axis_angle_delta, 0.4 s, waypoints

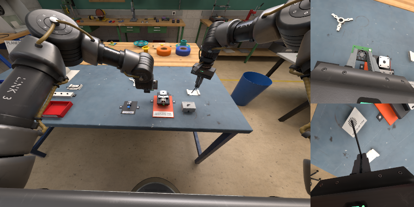R 645 -242 131, 0 0 -100, 58 82 0, 3. L 652 56 110, 72 -1 -70, -2 -100 -1, 29. Base. Head 1 48. Camera 130 3 522, 67 2 -74, 3 -100 0

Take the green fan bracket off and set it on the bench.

right position: 0.0 -0.1 0.0; gripper: 0.0
left position: 2.8 4.8 -5.9; rotation: -0.04 -0.70 -0.71 0.1; gripper: 0.0
base: 0.0 0.0 0.0
